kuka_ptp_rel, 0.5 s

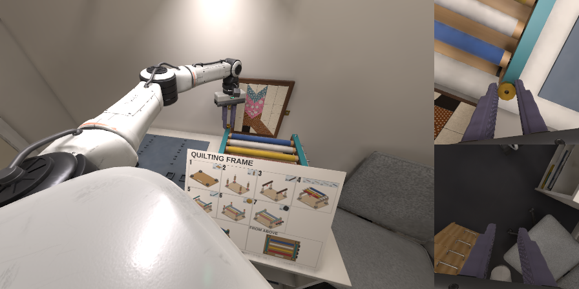R joints 134 78 -101 118 -65 113 -97, 320 -361 323, 0 0 -100, 61 79 0, 34. L joints 97 48 -101 47 97 -89 67, 570 487 161, 0 0 -100, -93 37 0, 26. Torso joints 393. Base. Head 49 40. Camera 126 64 551, 50 58 -64, 75 -66 0

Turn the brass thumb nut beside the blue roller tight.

L: PTP_REL {A1 -0.55, A2 0.26, A3 1.36, A4 0.12, A5 -0.61, A6 -0.15, A7 -57.33}
L: GRIP(0.4)
